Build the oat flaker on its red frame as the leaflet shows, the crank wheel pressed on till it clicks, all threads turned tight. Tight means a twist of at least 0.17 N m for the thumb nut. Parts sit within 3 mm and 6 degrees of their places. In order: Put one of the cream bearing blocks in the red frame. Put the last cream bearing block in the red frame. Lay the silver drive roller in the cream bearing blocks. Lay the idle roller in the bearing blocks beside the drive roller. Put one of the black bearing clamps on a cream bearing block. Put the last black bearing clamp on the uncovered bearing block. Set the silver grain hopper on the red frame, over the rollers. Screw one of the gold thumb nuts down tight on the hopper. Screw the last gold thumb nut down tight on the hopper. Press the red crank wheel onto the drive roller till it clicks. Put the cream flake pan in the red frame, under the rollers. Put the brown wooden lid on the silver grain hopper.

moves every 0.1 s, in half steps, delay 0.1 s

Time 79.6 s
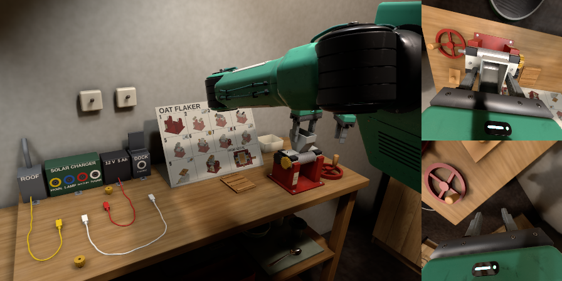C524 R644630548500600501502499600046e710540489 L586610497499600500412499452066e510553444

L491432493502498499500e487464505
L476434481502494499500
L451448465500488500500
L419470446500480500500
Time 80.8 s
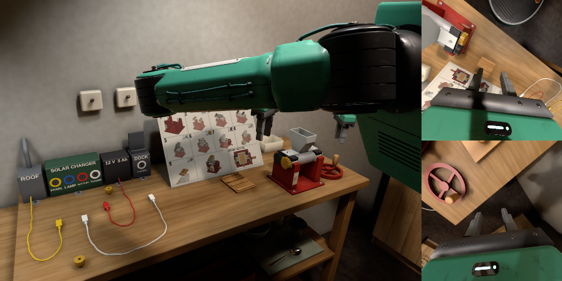C524 R644630548500600501502499600046e710540489 L539599465499600501442500419041e466547402

L395522427498472501500e452488385
L396524429500472500500e459482381
L398524429500472500500e467478380
L398524429500472500500e477474383
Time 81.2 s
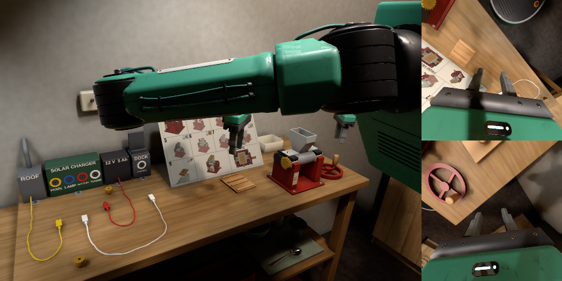C524 R644630547500600501502499600046e710540489 L519603452499600500458500409041e458544382

L398526429500472500500e484470387
L398526429500472500500e492462395
L400528430501472502500
L398528431499472503500
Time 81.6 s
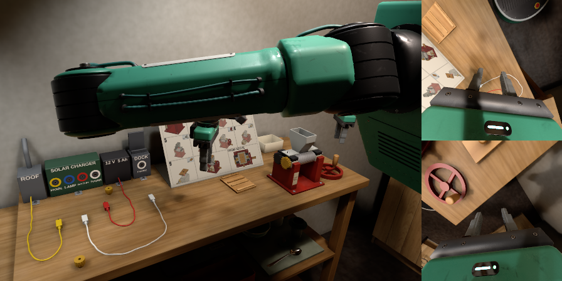C524 R644630547500600501502499600046e710540489 L496609436500600500479500402041e454537355

L400530430498472501500
L400530430500472500500
L398532431500472500500
L400532430500472500500
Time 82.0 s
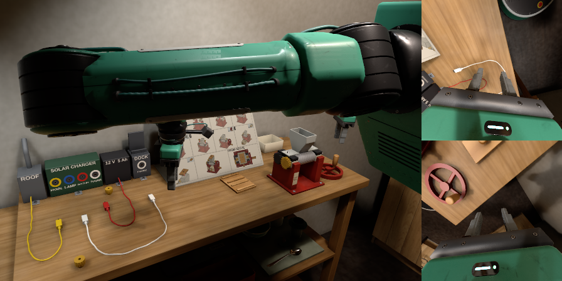C524 R644630547500600501502499600046e710540489 L474616421500600500500500400041e455528336

L403534431501472502500
L403536431501474502500
L403536433500474500500
L401540432500472500500
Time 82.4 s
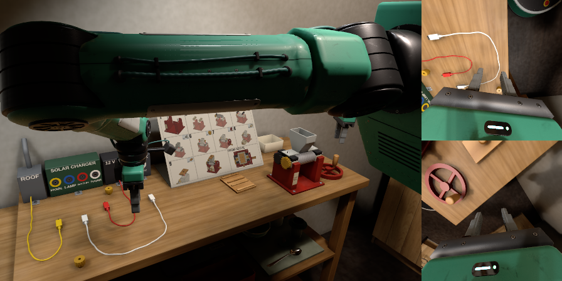C524 R644630547500600501502499600046e710540489 L449625405500600500523500403041e458521325

L405544432500472500500
L408548433501474502500
L423548445501478502500
L448540461501486502500
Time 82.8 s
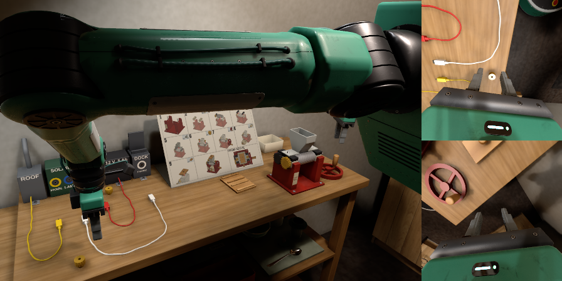C524 R644630547500600501502499600046e710540489 L430634392500600500541500409041e458521325

L474528480500492500500
L490516491
L499506496
hold
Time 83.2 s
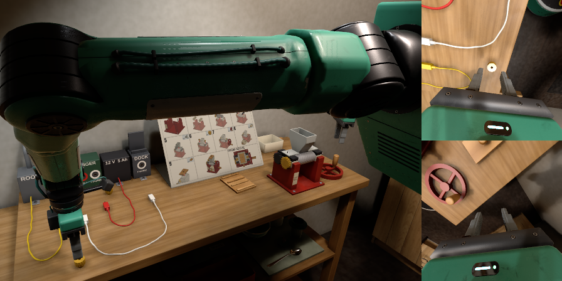C524 R644630547500600501502499600046e710540489 L422642386500600500547500412041e458523328

hold
hold
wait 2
L505498502
L507496502
